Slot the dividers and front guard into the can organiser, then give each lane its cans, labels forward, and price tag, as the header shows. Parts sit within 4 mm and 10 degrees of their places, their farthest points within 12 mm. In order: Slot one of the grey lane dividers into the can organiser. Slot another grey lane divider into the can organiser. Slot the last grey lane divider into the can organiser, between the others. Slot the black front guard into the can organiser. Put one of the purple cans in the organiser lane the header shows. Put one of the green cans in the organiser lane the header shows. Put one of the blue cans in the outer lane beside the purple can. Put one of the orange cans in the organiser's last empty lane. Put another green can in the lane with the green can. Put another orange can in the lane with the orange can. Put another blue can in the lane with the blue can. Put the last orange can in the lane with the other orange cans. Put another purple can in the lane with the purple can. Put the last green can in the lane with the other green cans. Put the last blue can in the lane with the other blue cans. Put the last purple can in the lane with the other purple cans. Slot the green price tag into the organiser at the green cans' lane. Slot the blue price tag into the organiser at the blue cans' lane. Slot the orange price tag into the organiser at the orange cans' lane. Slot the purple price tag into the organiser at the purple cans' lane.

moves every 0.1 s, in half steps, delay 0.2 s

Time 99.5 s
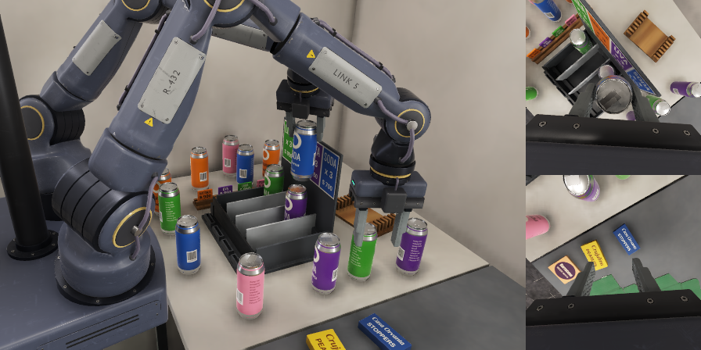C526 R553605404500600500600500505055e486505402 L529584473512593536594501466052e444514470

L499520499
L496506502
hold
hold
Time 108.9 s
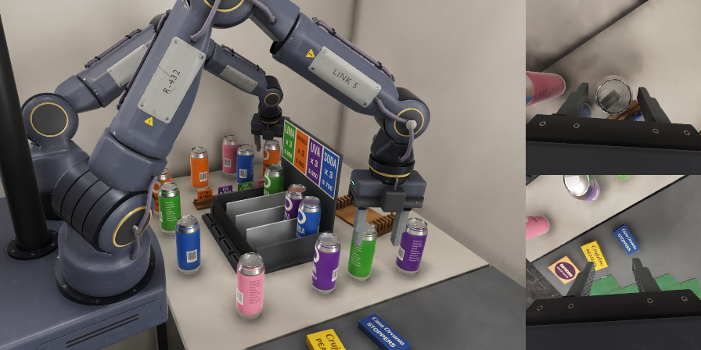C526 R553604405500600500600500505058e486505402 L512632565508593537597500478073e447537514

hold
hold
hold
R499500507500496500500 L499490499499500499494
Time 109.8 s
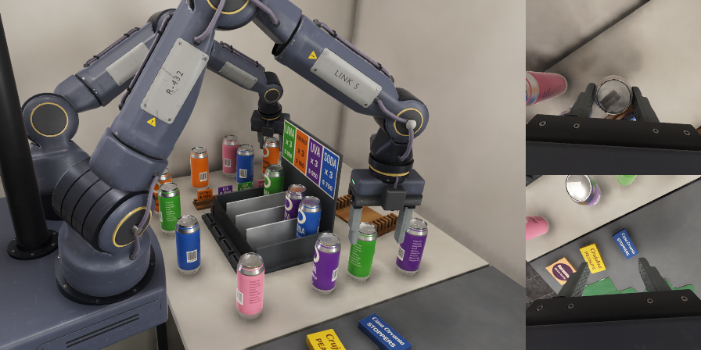C526 R554606409500600500599500512073e487506404 L512628565508593536597500478052e445535514

R512526577501434499500 L489390473
R512526580501432499500e525534535 L488392461500504500500
R512526580500436500500 L481412447
R512526583500438500500 L480428434501504499500
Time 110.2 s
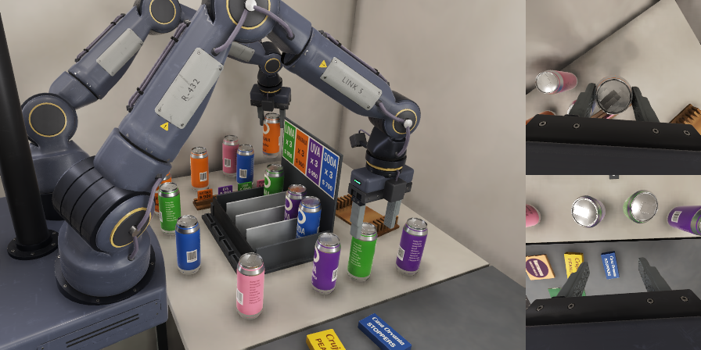C526 R557611426500600500585500553073e492511409 L511606562509593536597500475052e438524510

R512524575501450499500 L476448420500504500500
R509516552501468499500 L476464406500504500500
R505510532501484499500 L481470394500504500500
L491472387500506500500
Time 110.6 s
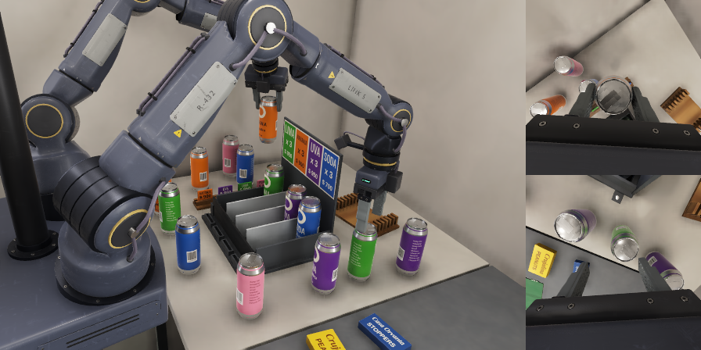C526 R560617442500600499556501583073e497518416 L507592550511593536596499473052e430513503

L508474387
R499498499500500500500 L521474388500504500500
L534476394500504500500
L542480397500504500500
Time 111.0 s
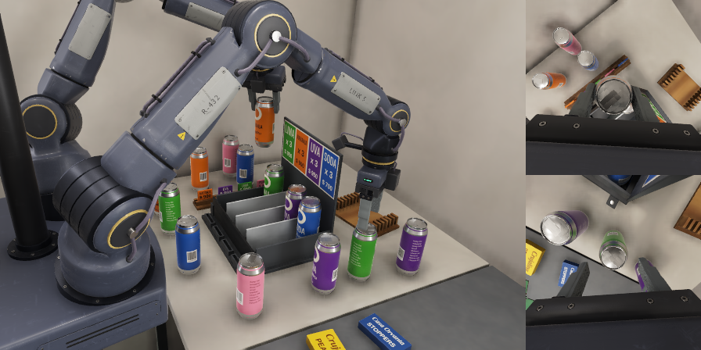C526 R561618446500600500550500587073e498521418 L506586527512593535595499470052e425506494

L542492405500504500500e540512469
L537510417
L525524444
L512532473
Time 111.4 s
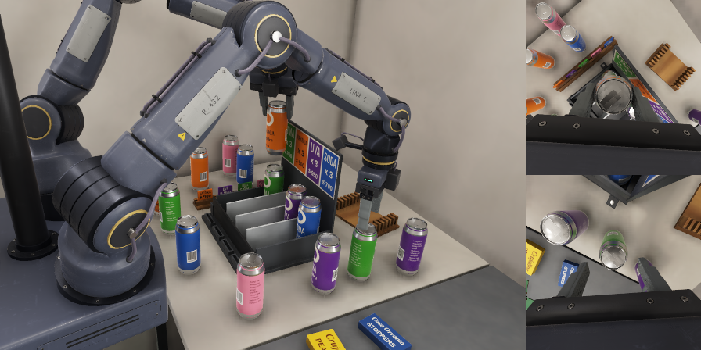C526 R561618446500600500549500587073e499521418 L514583506512593535594500467052e431506486

L501526493
L497512500
hold
hold
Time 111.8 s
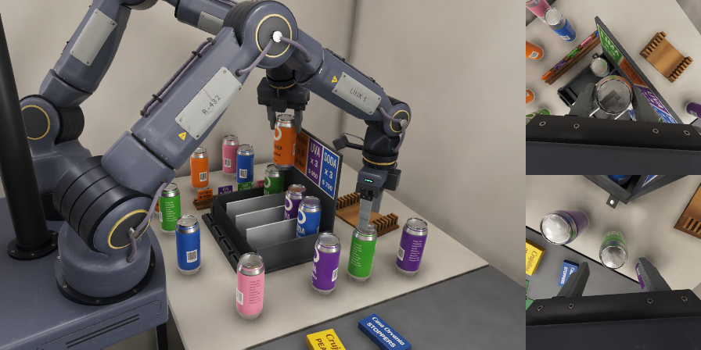C526 R561619446500600500550500587073e499521418 L517589499513593535594500467052e436509483

hold
hold
L496498502
hold
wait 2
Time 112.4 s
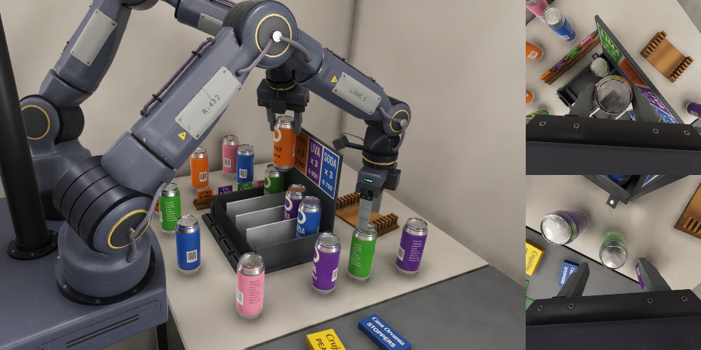C526 R561618446500600500550500587073e499521418 L517590499513593535594500467052e436509483

R497510500 L499510499
R494526500 L499526499
R494548500 L497552500
R494558500 L499572501
R497552500 L500586500
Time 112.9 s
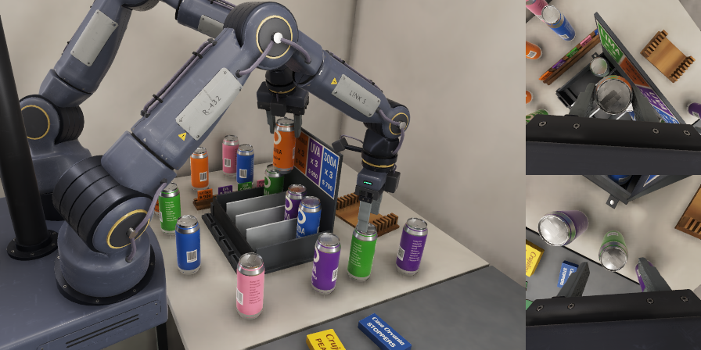C526 R561621446500600500550500587073e499522419 L517592499513593535594500467052e437509483

R497536500 L500590500
R499518499 L501584501
L504574504
L504560504
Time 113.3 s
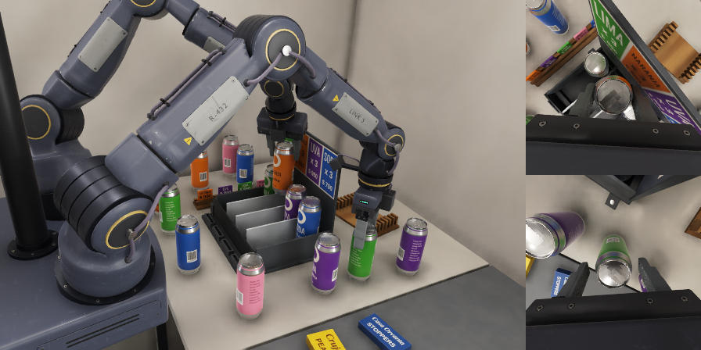C526 R561631446500600500550500587073e502526421 L518609499513593535594500467052e443514483

L503552503
L500542500
R497498500 L499534499
L497524500
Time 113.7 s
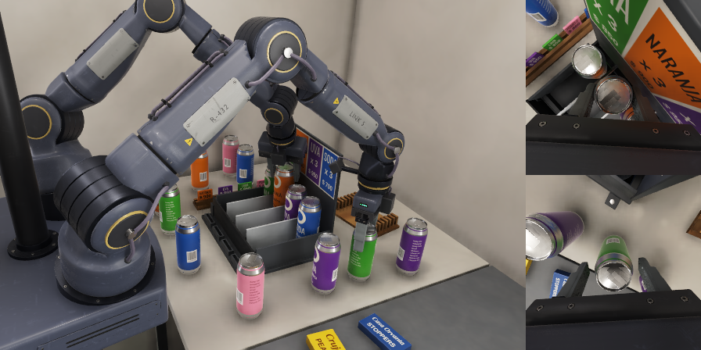C526 R561632446500600500550500587073e503527421 L519623500513593535594500467052e450520482

L497518500
hold
L497500500
hold
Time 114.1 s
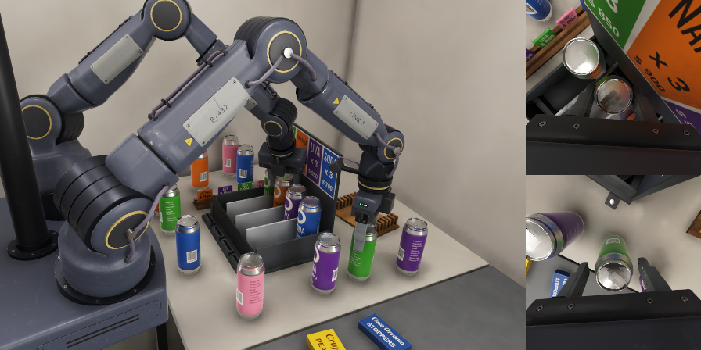C526 R561632446500600500550500587073e503527421 L519630500513593535594500467052e452523481

hold
R497498500500500500474 L497500500500500500510
L497500500500500500508
hold
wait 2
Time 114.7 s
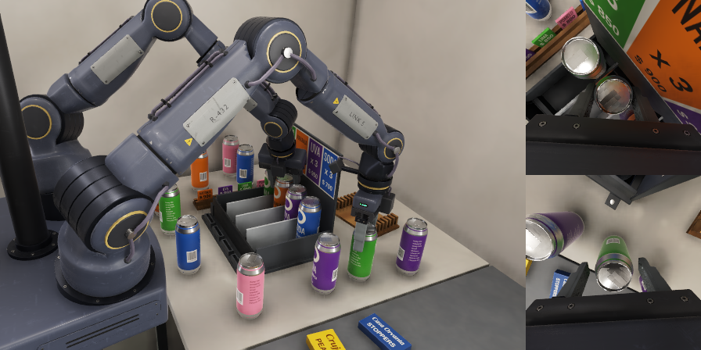C526 R561632446500600500550500587073e503527421 L519630500513593535594500467054e453523481

hold
hold
hold
R497490500500502500494 L497490500
R497474500500504500500e490492502 L497474500
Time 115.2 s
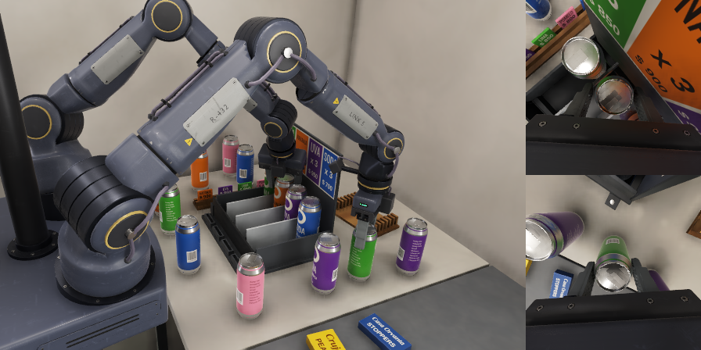C526 R561632446500600500550500587052e503527421 L519630500513593535594500467060e453524481

R496444502501514499500e479478499 L496454499
R493416502501530499500e469466495 L496434499
R486394503500546500500e460458496 L477432501499498501500
R479388508500558500500 L452446504496494502500
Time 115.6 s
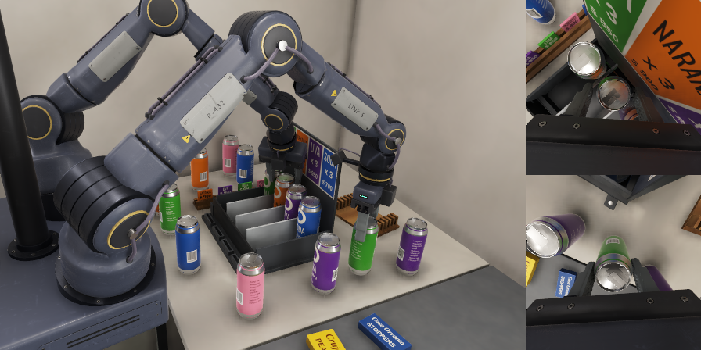C526 R561625446500600500556500583052e501524421 L519624500513593535594500467060e450521481

R468390514500568500500 L418468508492488503500e446458526
R457402517500570500500 L396488512489482503500e437458532
R445418520500570500500 L384500512486478503500
R438432524500570500500 L380506511483478503500
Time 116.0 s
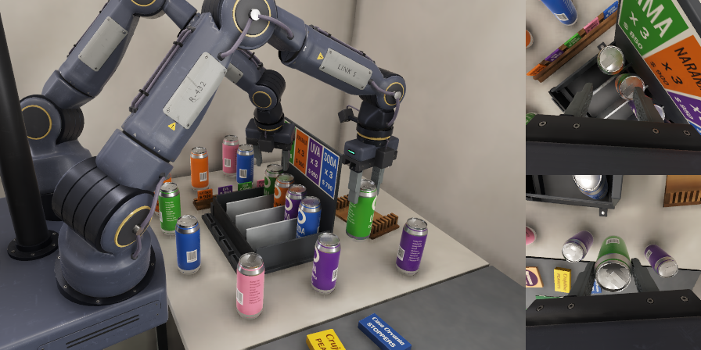C526 R556604448500600500585500552052e491515419 L508614501509594532596500472060e441513484

R430446528500570500500 L379506509483476503500
R424460528500570500500e435478516 L379506509482474502500
R423472529500570500500 L381506509482474502500
R425478533500570500500 L383506511482474502500
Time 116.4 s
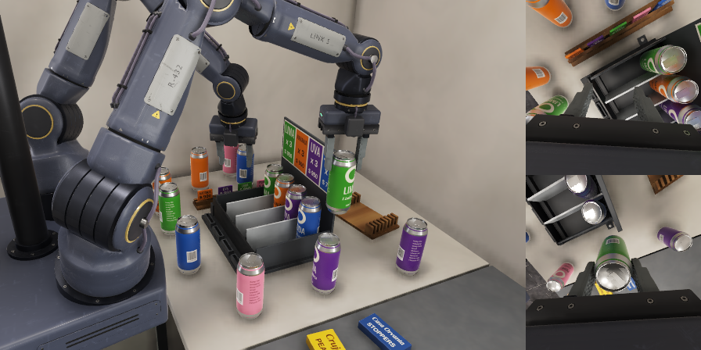C526 R543591454500600500600500506052e478507420 L484616503503597522599499488060e427505490

R425482539501572501500 L381508509482474502500
R428482542500572503500 L380506508483476501500
R431484547499572501500e442508536 L384506509484480499500
R435486554500570500500e442514541 L390504509487482499500
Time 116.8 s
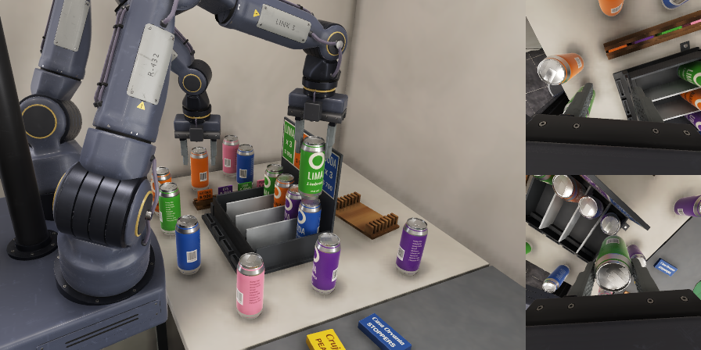C526 R528587461500600501590500457052e464504423 L460617506500600510600500506060e411500496

R440488561500570500500e445518541 L410504508490486499500
R444490565500572500500e452524542 L435502505494492500500
R447492571500570500500e458532548 L463502501497496500500
R450494579500570500500
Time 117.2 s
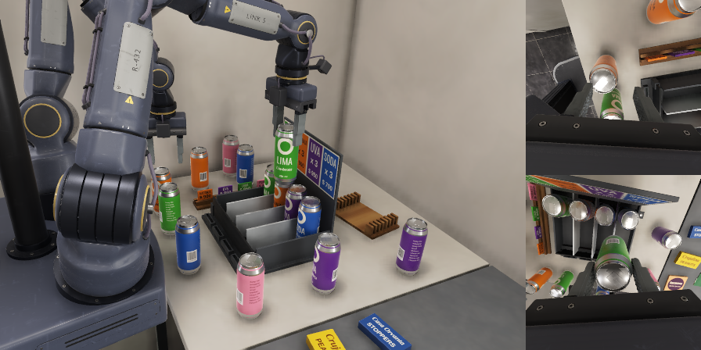C526 R515585473500600500559500419052e453506430 L439618508501600501598499518060e393498498

R452494589500570500500
R452496595501568499500
R455502595503562500500
R456510588503552500500e492552550
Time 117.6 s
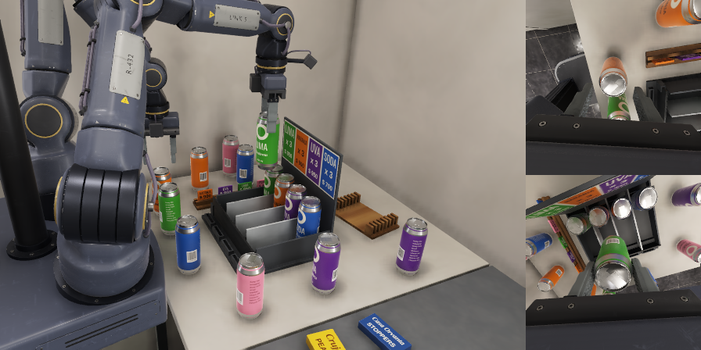C526 R505584490500600499514499401052e445514441 L436619508500600500598499519060e389498497

R471518563501536501500
R485526530500520500500
R496524507500510500500
L498498496
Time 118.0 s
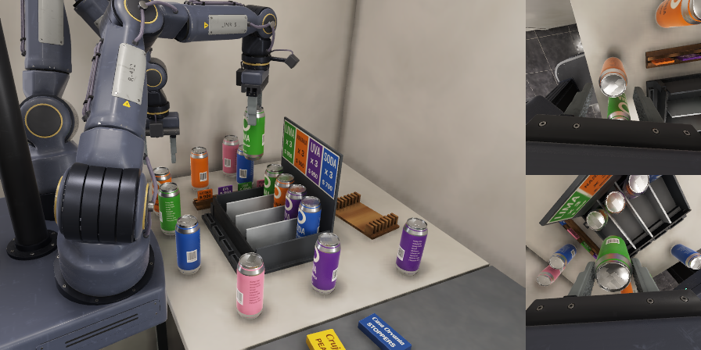C526 R498587507500600500481500402052e443524450 L436619508500600500598500519060e389498497

hold
hold
hold
hold
hold
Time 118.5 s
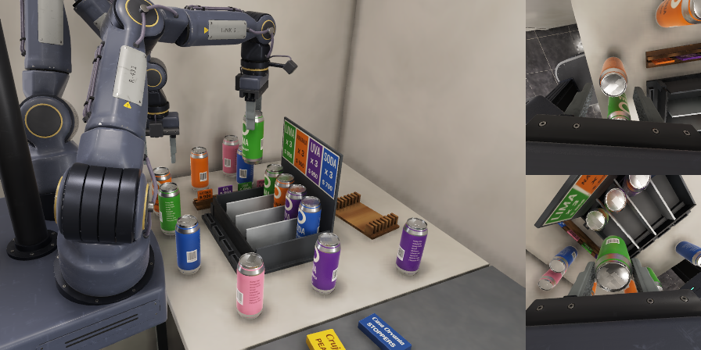C526 R497590507500600500479500402052e442525451 L436619508500600500598500519060e389498497

R503498494 L501498496
R503498491
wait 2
L500500497
L500500497500500500513
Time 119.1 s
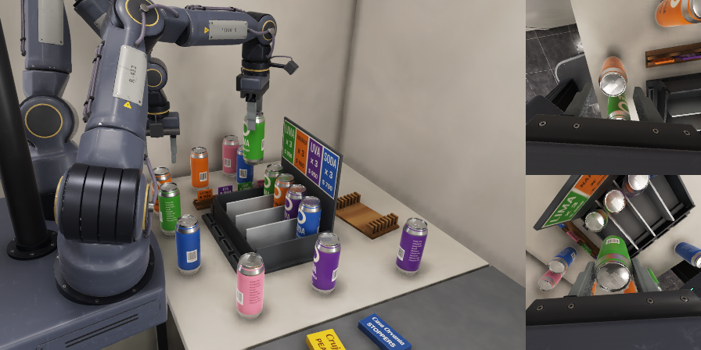C526 R498590506500600500479500402052e442525451 L437619508500600500598500519060e389498497

R500504497 L500506497
R499518499503500500500 L498518496
R499540499 L498538496
R499564499 L498556496
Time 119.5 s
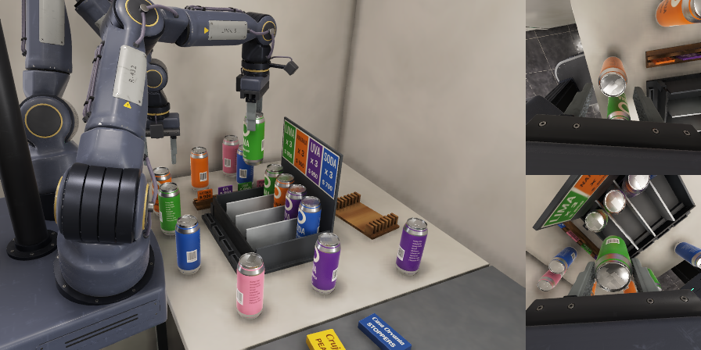C526 R498591507500600500479500402052e442525451 L437620508500600500598500519060e390498497

R501582499e495532523 L498558496
R504588498 L500544497
R504584498 L500524497500500500500
R506578500
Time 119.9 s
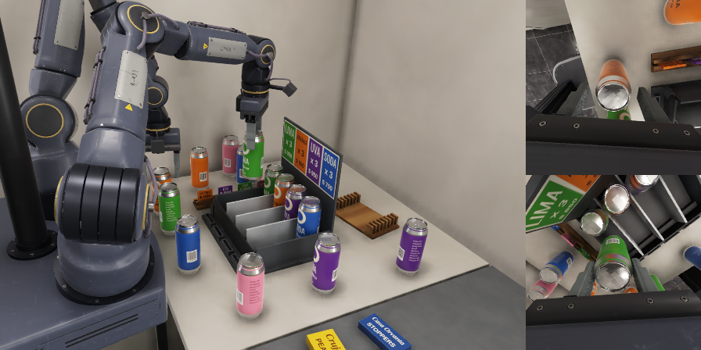C526 R498605507500600501479501402052e441529454 L436630508500600500598500519073e402501501

R507564501
R506556500 L498498496
R504548498
R501540499e502526513
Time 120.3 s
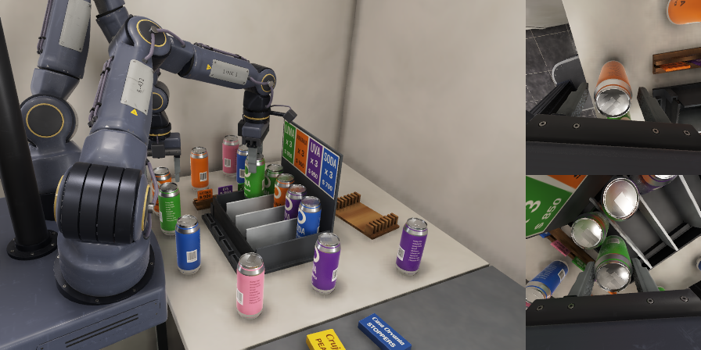C526 R499621508500600501479501402052e443535458 L437632508500600500598500519073e406502502

R499526499
R497518497
R500510497
hold
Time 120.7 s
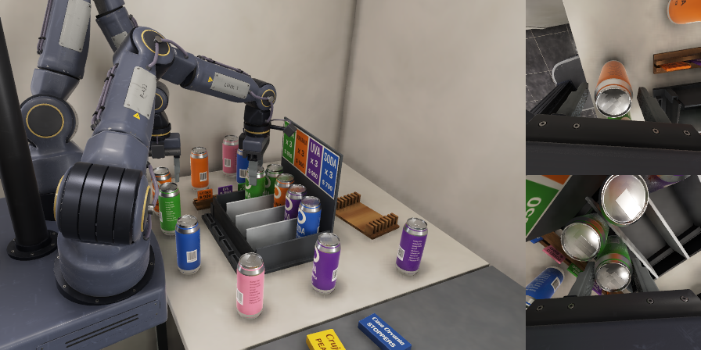C526 R500629508500600501479501402052e444540461 L436633507500600500598500519073e406502502

hold
R500498497500500500521 L499500499500500500474
R500500497
L500498497
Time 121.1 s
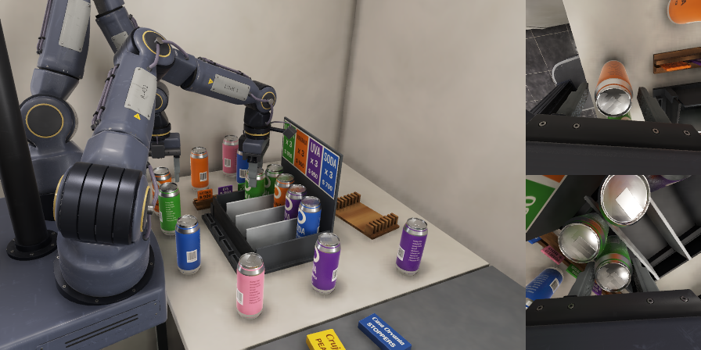C526 R500630508500600501479501402052e444541461 L436632507500600500598500519073e406502502

hold
hold
hold
hold
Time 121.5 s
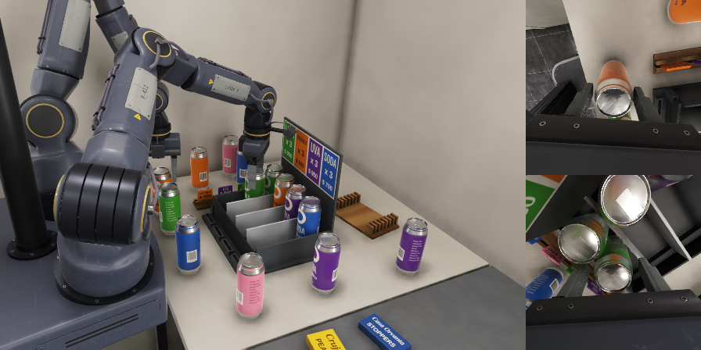C526 R500630508500600501479501402073e444541461 L436633507500600500598500519053e406502502

R500488497
R500474497 L499498499500500500494
R498452496
R497436494
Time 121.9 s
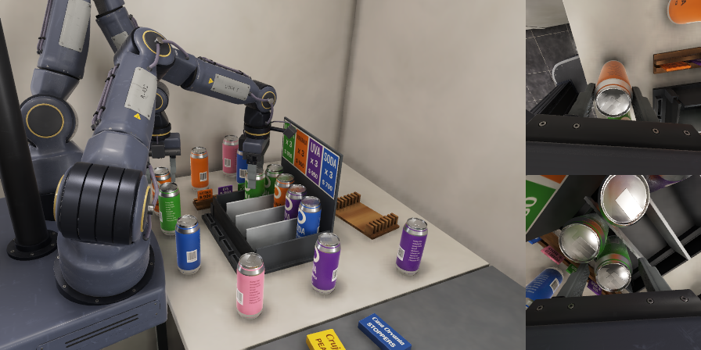C526 R500629508500600501479501402073e444541461 L436633507500600500598500519052e406502502

R487436479
R473450456500498503500e468456473 L500498497
R457472429502498507500e458450466 L500490497
R448488412502498510500 L500476497501502501500
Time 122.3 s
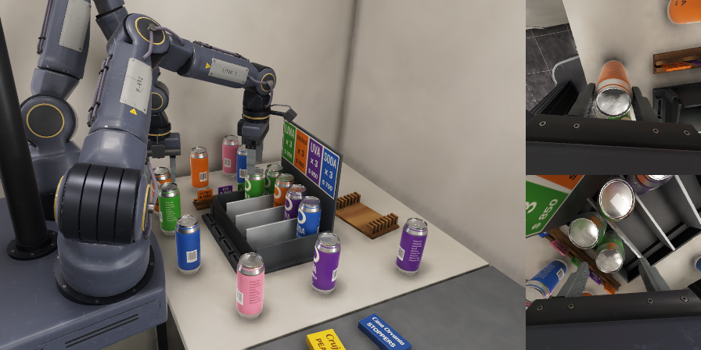C526 R498617505500600501479501402073e442534457 L436633508500600499598500519052e405502503

R440500400502498510500 L503450497500510500500
R438504397502496510500 L507426496501520499500
R436506396500496511500e467452447 L516406498501532499500
R439506399500496511500e473460450 L527400498500542500500
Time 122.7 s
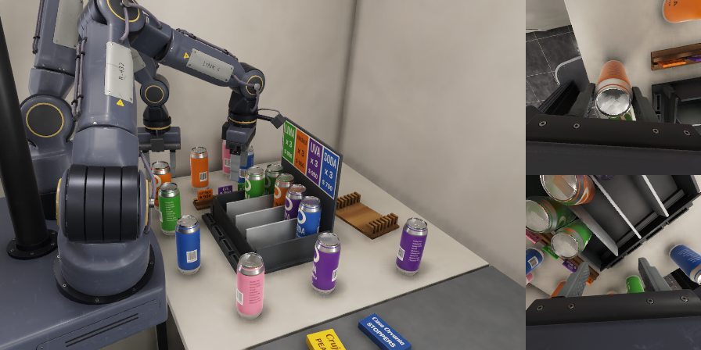C526 R487616488493600503480501402073e434523449 L437626508499600500599501514052e401500501

R439506399500496511500 L544404500500548500500
R440504400500496511500 L557414498500548500500
R443504403499498510500 L571430498500546500500
R448506407499498507500e484468447 L583440499500544500500
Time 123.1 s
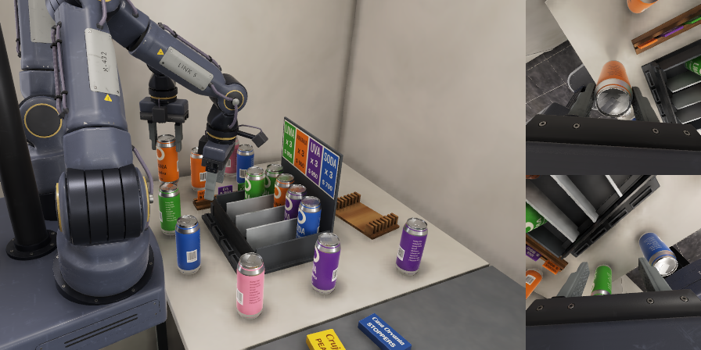C526 R474617467485599503483501401073e428513437 L443607508500600500599500485052e385497496

R457504423500498506500e485478458 L592450496501536499500
R467502444e489484468 L600456493501526499500
R481500468e495492482 L603462484500514500500
R491500486499500501500e498498493 L604466477
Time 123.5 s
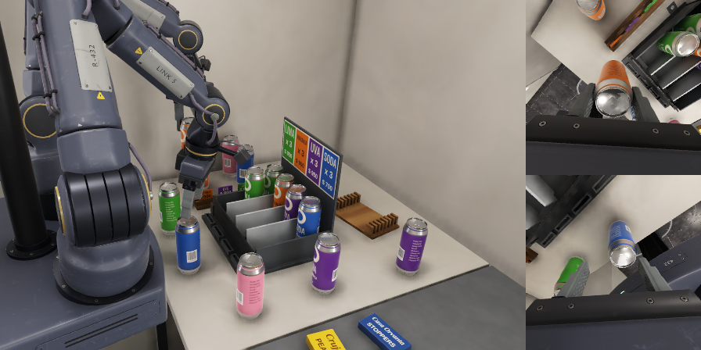C526 R465618451481598504485501401073e425506426 L460595507500600500591501458052e392498497

L600470470
L599472462
L598476457
L595480455
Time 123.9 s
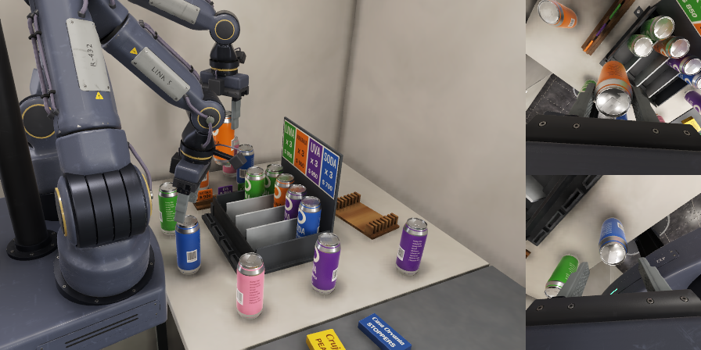C526 R463618448480598503485500401073e425505423 L482589503499600500589501454052e408500497

L586488458
L571498463
L545512476
L519522488
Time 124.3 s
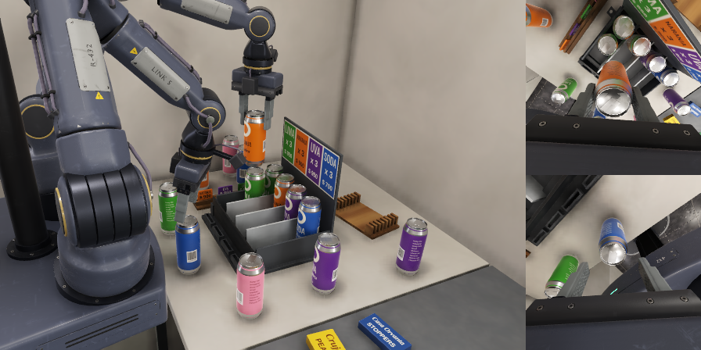C526 R463618448480598503485500401073e424505423 L500586494499600500589501454052e424505494

L503520497
L497510500
L499500499
hold
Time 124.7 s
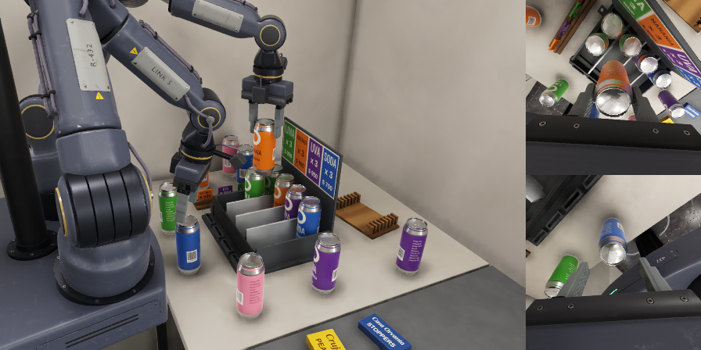C526 R463618448480598503485500401073e424505423 L505590492499600500589501454052e430508493

hold
hold
R499500499
R497500500
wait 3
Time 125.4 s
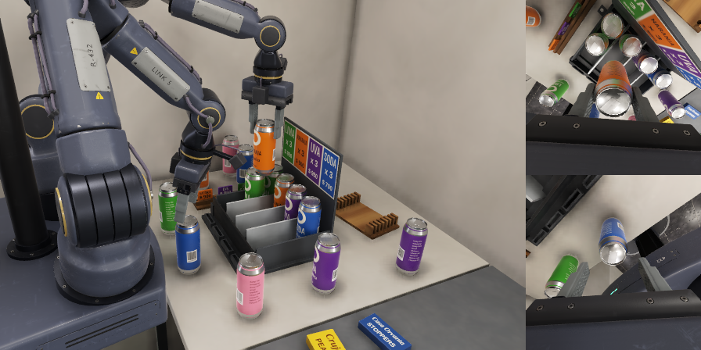C526 R463618448480598503485500401073e424505424 L505590492499600500589501454052e430508493

R499512499 L497510500501500499500
R500528497 L497526500
R500550497 L497552500
R500562497 L499570499
R500556497 L500586500
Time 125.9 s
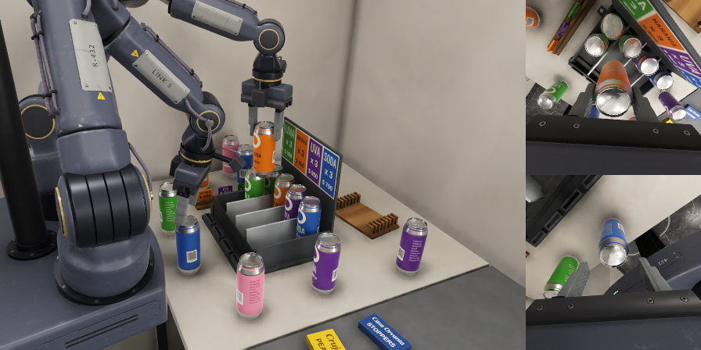C526 R463621448480598503485500401073e426506426 L505593492500600501589500454052e431508493

R499538499e519520535 L501588501
R499520499e509512520 L504586501
Re502506507 L506572503
L506562503
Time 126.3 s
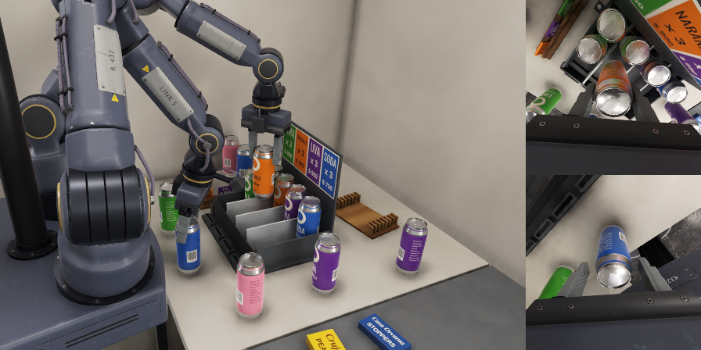C526 R463632448480598503485500401073e431510434 L505610493500600501589500454052e437513494

L504550501
L501542499
L499534499
L499524499
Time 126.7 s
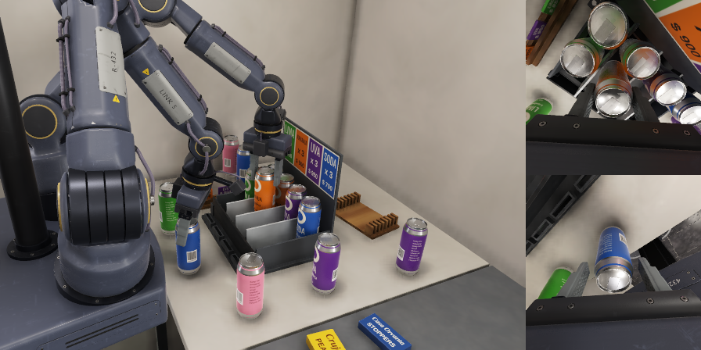C526 R463633448480598503485500401073e431511435 L506624493500600500589500454052e443519495

L499516499
L499506499
hold
hold
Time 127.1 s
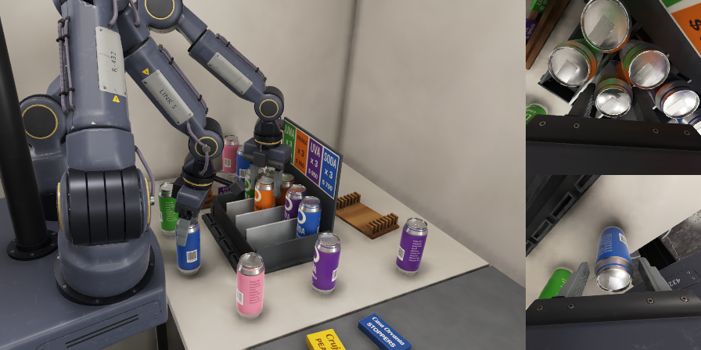C526 R463633448480598503485500401073e431511435 L507630493500600501589500454052e446521495

R499498499500500500474 L499500499500500500510
L499500499500500500503
hold
hold
hold
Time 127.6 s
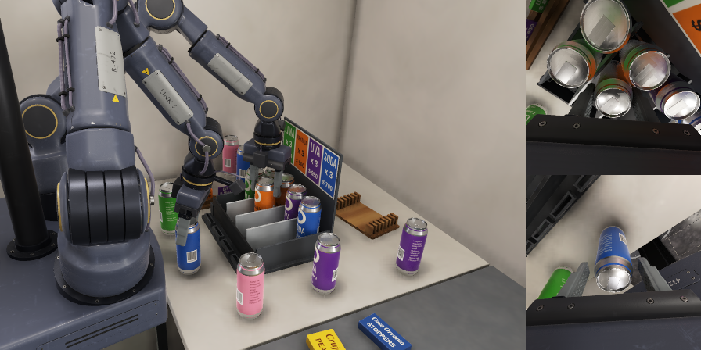C526 R463633448480598503485500401069e431511435 L507630493500600500589500454054e446521495

hold
L499490499
R499500499500500500494 L499476499e489492506
R499492499 L499456499e480484506
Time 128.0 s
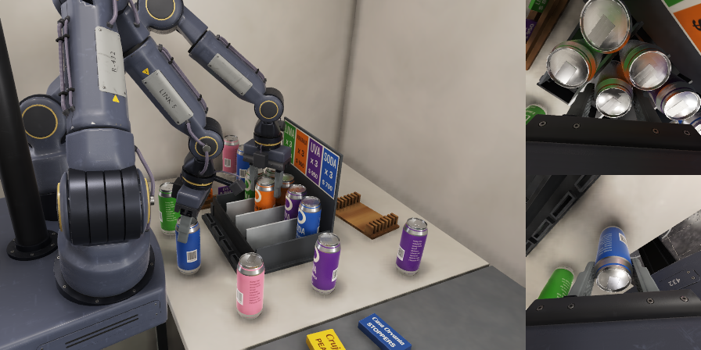C526 R463633448480598503485500401052e431511435 L506630493500600500589500454055e446522495

R500478500 L497438500500502500500
R511456500500494500500 L483434512497510503500
R530438501500486500500 L466446531493520504500
R555428503500476500500 L444470554489530506500
